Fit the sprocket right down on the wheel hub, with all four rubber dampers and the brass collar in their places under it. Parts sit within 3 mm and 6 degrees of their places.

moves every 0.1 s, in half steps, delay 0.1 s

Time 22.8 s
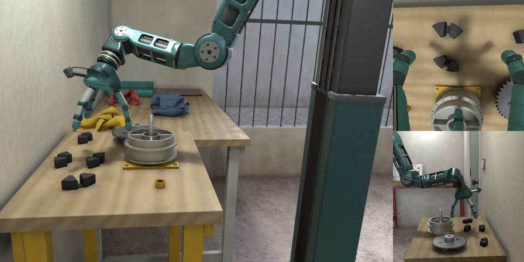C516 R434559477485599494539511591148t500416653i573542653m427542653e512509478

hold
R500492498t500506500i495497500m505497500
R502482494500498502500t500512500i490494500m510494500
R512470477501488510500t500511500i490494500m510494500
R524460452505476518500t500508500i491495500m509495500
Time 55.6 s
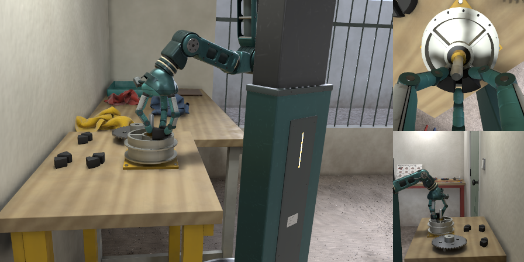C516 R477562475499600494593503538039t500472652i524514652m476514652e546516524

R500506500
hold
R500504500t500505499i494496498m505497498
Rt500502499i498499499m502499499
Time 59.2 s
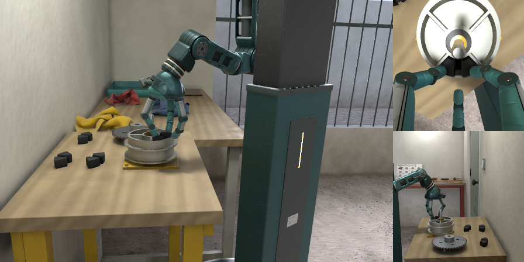C516 R482562470499600500593501537051t500465653i529517653m472516652e544517524

R471434465469510532500t500499500i502501500
R456448452458512545500t500502499i499499498
R440468447452514550500t500503499
R424490444452514546500i499499499
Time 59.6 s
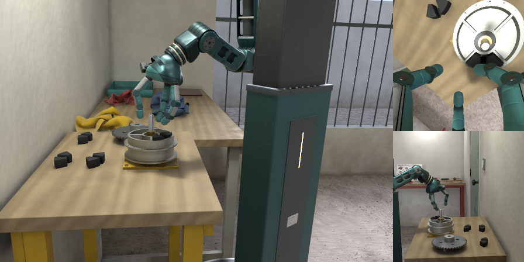C516 R474551462474594478591531526057t500462653i532519653m469518652e546516528

R410506444459514539500
R395524455474516524500
R384536466487518511500
R381544486496518502500
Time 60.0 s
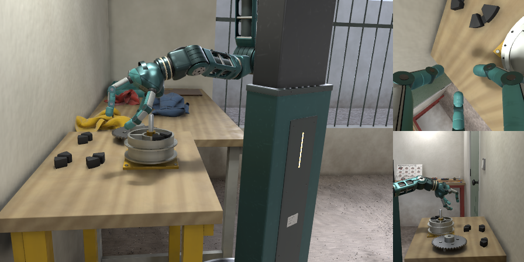C516 R454552451451578461583555506056t500464652i532518652m469518652e544516525

R385550507502518496500
R389554527513520483500
R392556541525520470500
R402554550534518459500
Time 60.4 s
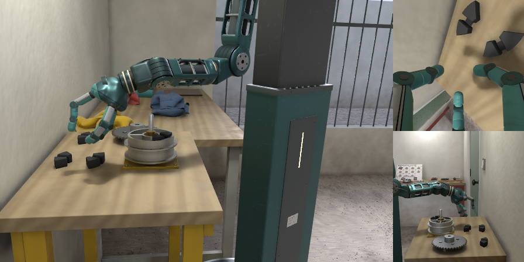C516 R430563453452583472587549497056t500464652i532518652m469518652e529517510

R418552551536514453500
R438540545530508458500
R459530537523504468500
R480520526514502479500
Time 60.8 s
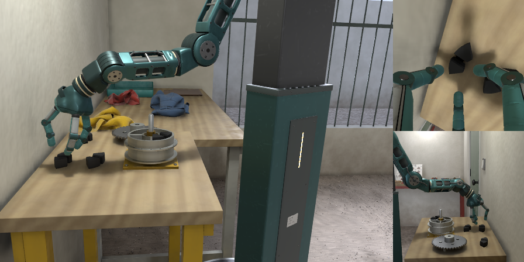C516 R415574464479598495598521498056t500464652i532518652m469518652e504509498

R493510515507502489500
R500506506
R500502500
hold
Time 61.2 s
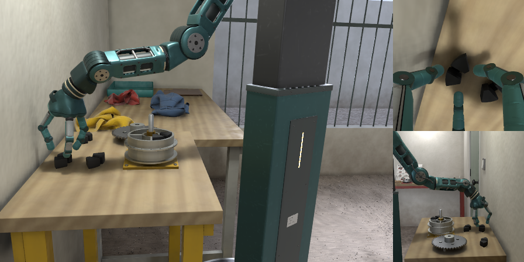C516 R414576467486599500599514497056t500464652i532518652m469518652e496504495

hold
R498512500
R500524500
R500528500
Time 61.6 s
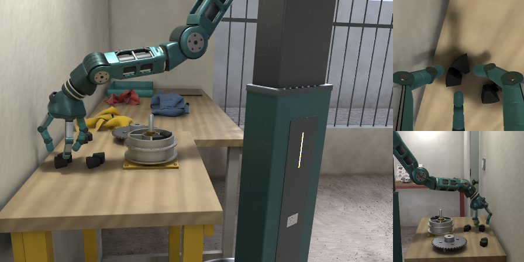C516 R413578466486599500599514497056t500464652i532518652m469518652e495504495

R500526500t500502500i498499500m502499500
R500520500
R500514500t500506499i493496499m507496499
Rt500501500i500500501m500500501
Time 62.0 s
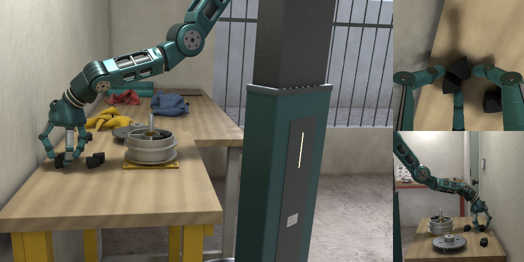C516 R413582466486599500599514497052t500466652i530517652m471517652e493503494

Rt500504499i496498499m504498499
Rt500498501i502501501m498501501
Rt500504500i496498500m504498500
hold
Rt500505500i496498500m504498500
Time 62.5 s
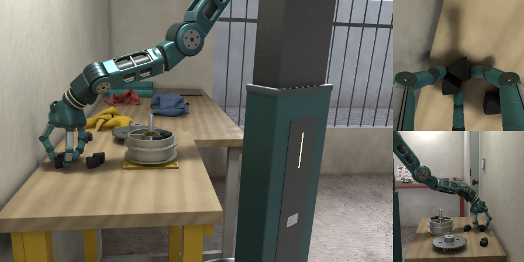C516 R413583466486599500599514497047t500468652i528516652m473516652e493502494

Rt500500501i499499500m501500500
Rt500503499i495497498m505497498
Rt500506498i492495497m509495497
hold
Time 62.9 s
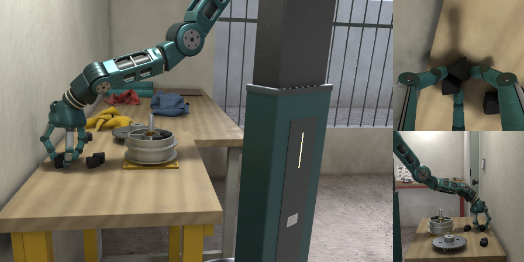C516 R413583466486599500599514497041t500471652i525514652m475514652e493502494

Rt500506498i491495497
Rm508495497
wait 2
R500492500
R502484502498500502500
R505472506495500510500
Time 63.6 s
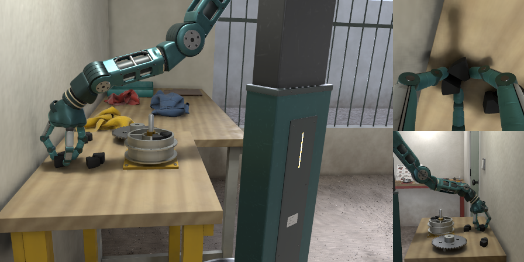C516 R413582466486599500599514497039t500472652i524514652m476514652e493502494

R513464513491504517500
R524456522484508529500
R536452531479514538500
R549450540472518546500
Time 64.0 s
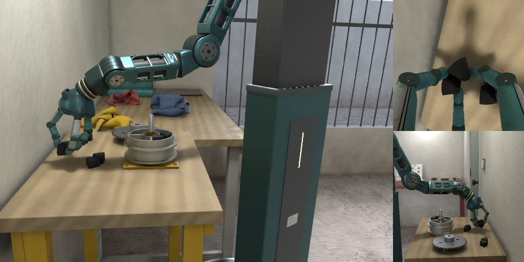C516 R416574469471595492595529492039t500472652i524514652m476514652e505510500

R559450543468520546500
R570450546469524536500
R581452543472528522500
R593456540473530508500
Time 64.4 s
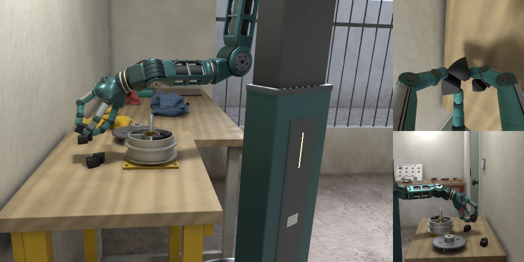C516 R428563478444580480581549469039t500472652i524514652m476514652e530517513

R599462536476532496500
R596472526486532479500
R587482515497530464500
R574496504510526451500
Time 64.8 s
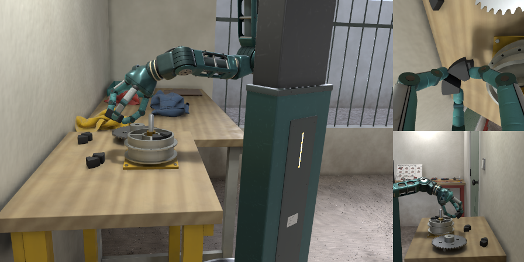C516 R448555485445582482575538445039t500472652i524514652m476514652e547516523

R561506495519522443500
R547516490525516446500
R537522489524510454500
R525524494519504467500
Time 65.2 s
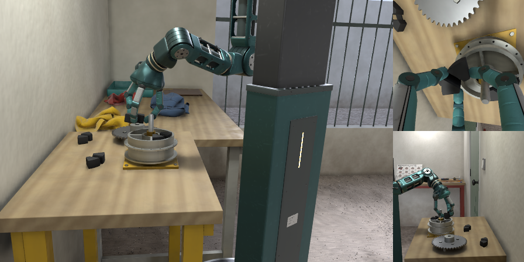C516 R462558485480598502576517438039t500472652i524514652m476514652e536517516

R512522497509502483500
hold
R502504500502500498500
hold
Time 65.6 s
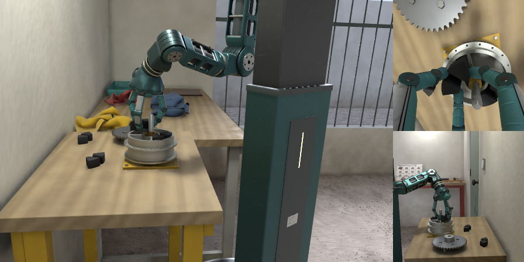C516 R464561485487599507577514438039t500472652i524514652m476514652e533517514

hold
R500504500
R500508500498500502500
R500512502
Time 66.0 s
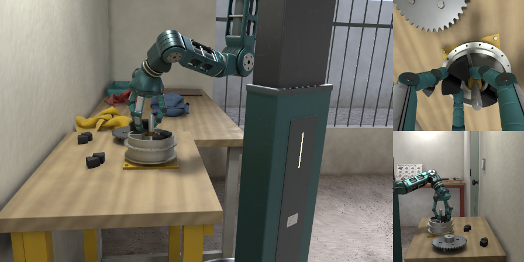C516 R464562485487599507577515438039t500472652i524514652m476514652e533517514

R500512502
R500510500
R500508500
hold
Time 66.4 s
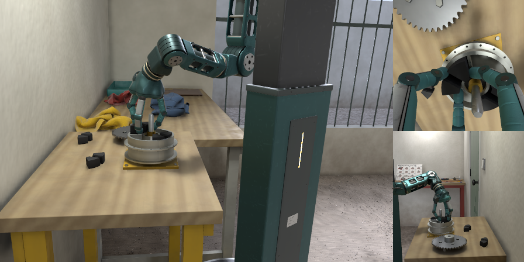C516 R464564485487599507577515438039t500473652i524514652m476514652e534517514

R500504500
Rt500503499i495497498m505497498
Rt500498500i501500500m499500500
Rt500495500i504502500m496502500
R500504500t500495501i504503501m496503501
Rt500496501i504502501m496502500
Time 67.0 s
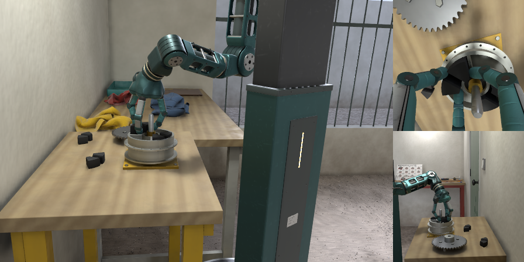C516 R464564485487599507577515438044t500469652i526515652m474515652e534517514

Ri504502501m498501500
Ri502501501
hold
Rt500501500i499500500
hold
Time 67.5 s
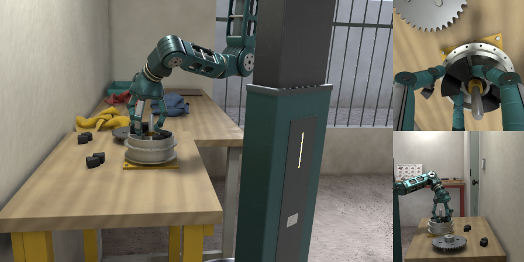C516 R464565485487599507577515438050t500467653i529517653m471516652e534517514

R500498500
R500486500
R500472500
R498470500
R496476502t500502500i498499500m502499500
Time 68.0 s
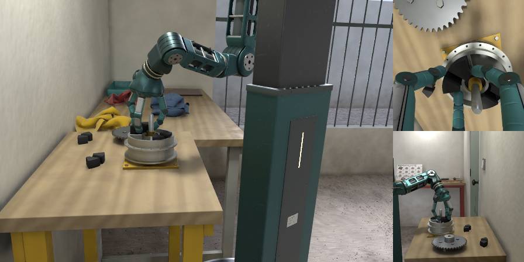C516 R464562485487599507577515438049t500468653i529517653m471516652e534517514

R491484507502500498500t500504499i496497499m504498499
R485490511500498496500t500502500i498499500m502499500
R481500514500498494500
R479506514t500499500
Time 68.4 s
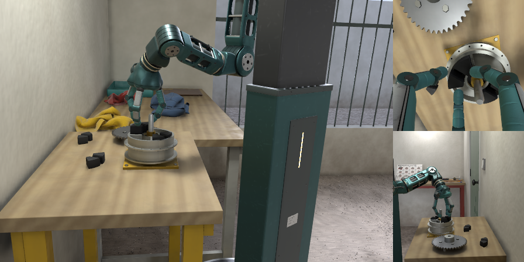C516 R462558486488599507578514438043t500471652i526515652m474515652e532517513

R485512511500500498500
R494518505
R498526504
R498528504
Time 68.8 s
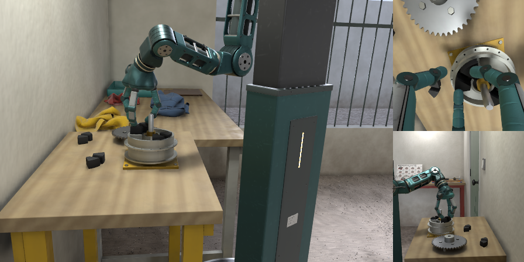C516 R460559488490599507578512439044t500470652i526515652m474515652e531517512

R498532504m500500501
R496532504
R498530504
R500528502
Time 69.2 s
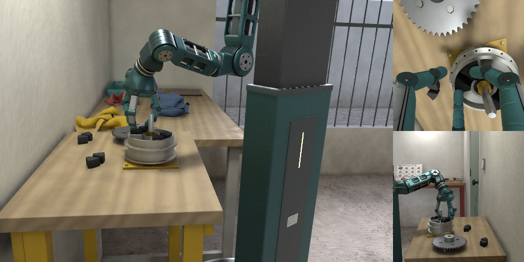C516 R459562488490599507578512439044t500470652i526515651m473515652e531517512

R502526502i500500502m501500502
hold
hold
R496504502500500502500t500494500i506503503m494503502
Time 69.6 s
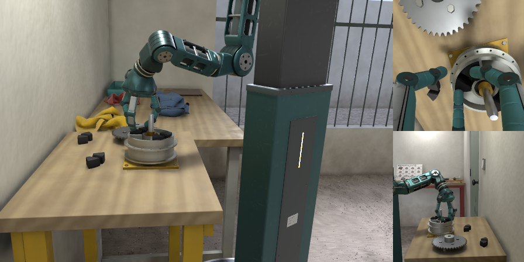C516 R459563488490599506578512439044t500470652i526515651m474515652e531517512

R484484501495500510500i507504503m493504502
R458474497486498525500i508505502m492504501
R437476491475500538500i504502500m498501499
R419488479471512538500i500500499
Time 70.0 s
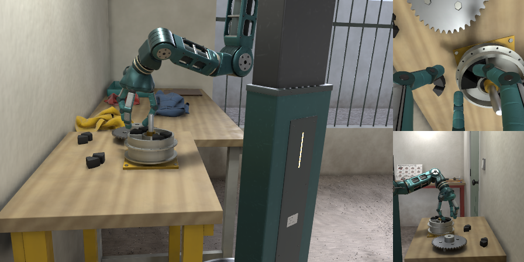C516 R453559487479598499577515439058t500464652i533519654m467519654e533517514

R410502469472528528500i498499499m501499499
R413518455473544512500
R428532446476552494500
R452538446484552475500
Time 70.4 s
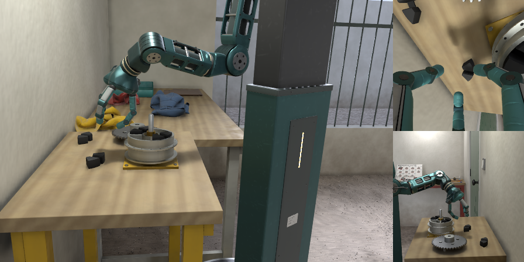C516 R437560481463592487562514423057t500464652i532518653m468518652e525516509

R476538452493548463500
R495536463501540460500
R502534472505530462500
R503530482504522470500
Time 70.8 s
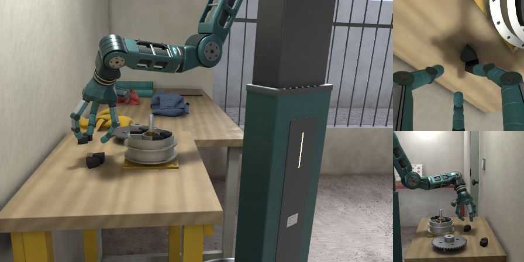C516 R431568471480598491533499406056t500464652i532518653m468518652e504508495

R505528488504516480500
R504524494
R504516498500502496500
R502508500500500498500
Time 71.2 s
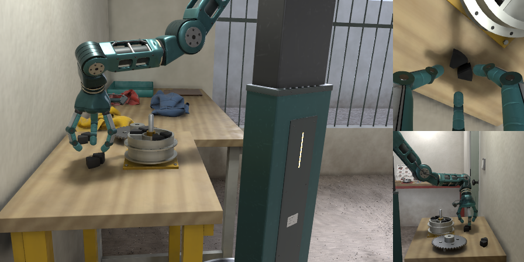C516 R432574468494600496521497402056t500464652i532518653m468518652e493500488

hold
hold
R500512500
R500524500
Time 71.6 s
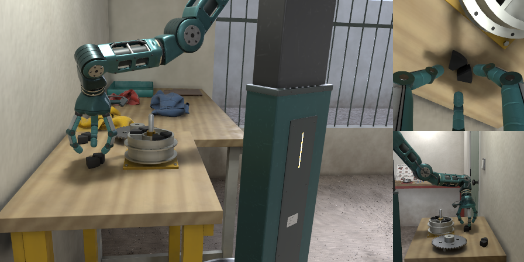C516 R432575468495600496521497402056t500464652i532518653m468518652e492499488

R500530500
R500528500t500502500i498499499m502499500
R502520502t500503499i495497498m504498499
R500512500t500502500i498499500m502499500
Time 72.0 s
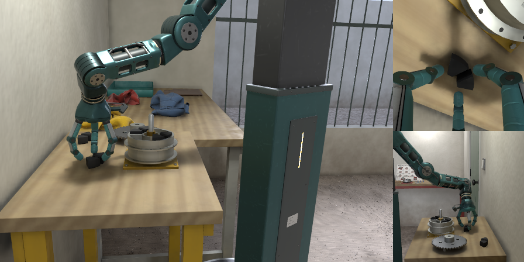C516 R432580468495600496521497402056t500464652i531518653m469518652e490498486

Rt500502500i497498500m503498500
R500502500t500505499i494496498m507496498
Rt500500501i501500500m499500500
Rt500503501i498499501m502499501
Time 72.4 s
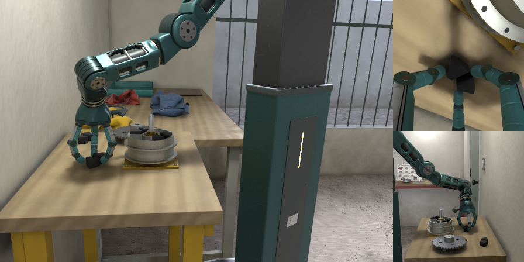C516 R432582468495600496521497402046t500468652i527515652m473515652e489497486

Rt500503501i498499501m502499501
Rt500505500
Rt500502500i499499500m501499500
Rt500504498i495497498m505497498
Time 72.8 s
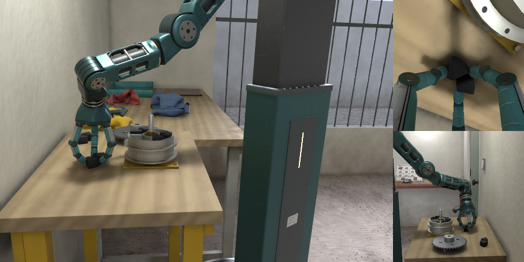C516 R432582468495600496521497402042t500471653i525515652m475515653e489497486

Rt500507497i491495496m509495496
Ri492495497m508495497
hold
hold
R500492500
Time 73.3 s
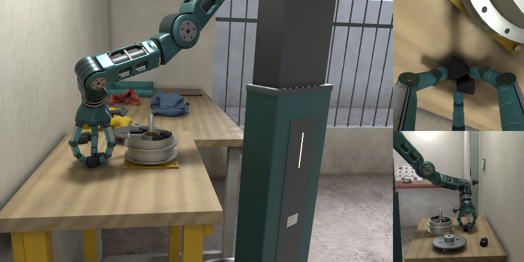C516 R432582468495600496521497402039t500472652i524514652m476514652e489497486

R502484500
R504470502498500506500
R508460505495500510500
R515452509493500515500
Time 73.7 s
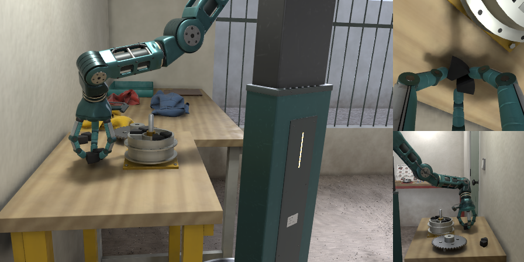C516 R432578468493600495521496402039t500472652i524514652m476514652e492500488

R521446512492500521500
R529442516490500527500
R533440517487500531500
R538436521485500535500
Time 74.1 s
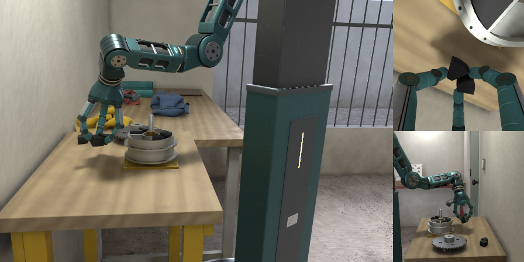C516 R437566471477597488522493403039t500472652i524514652m476514652e506510496

R546430524485500539500
R556422529491492539500
R562418531497482538500
R568418532511464531500
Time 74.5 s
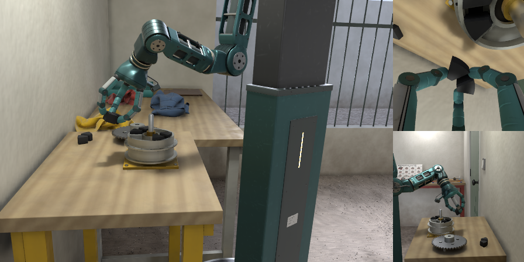C516 R448548477450584478530493405039t500472652i524514652m476514652e531517512

R572424532526450522500
R570438530537442517500
R566452525541436513500
R556474521542434499500
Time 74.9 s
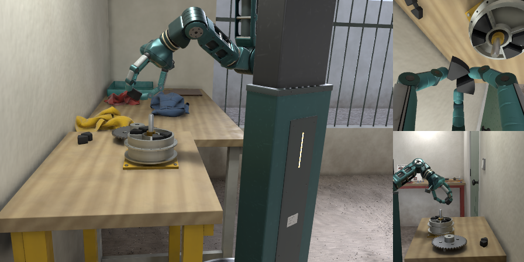C516 R461536483448582477559515421039t500472652i524514652m476514652e543517523

R549492516543434484500
R539514509541438469500
R530534506537440461500
R522564504532448454500
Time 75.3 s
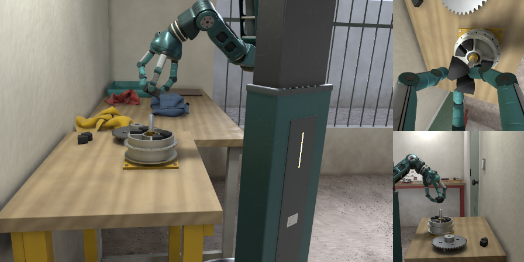C516 R471536486470594483590522462039t500472652i524514652m476514652e550515528

R518586501526456454500
R512592501515474465500
R508586503508490479500
R504562502
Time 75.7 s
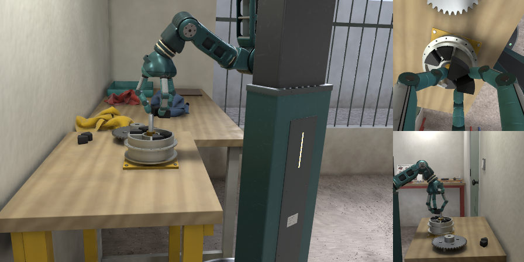C516 R475554486501600494599499489039t500472652i524514652m476514652e545517522

R502538500
R500518500500500500500
hold
hold
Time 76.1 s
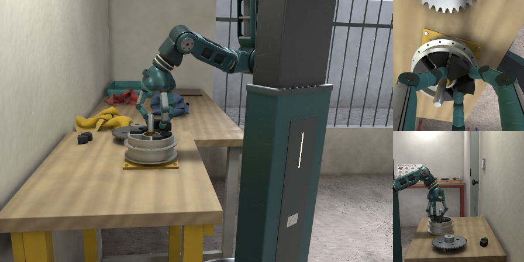C516 R476561487503600495599496489039t500472652i524514652m476514652e546516522

R500498500
hold
hold
R500504500
R500506500500500498500
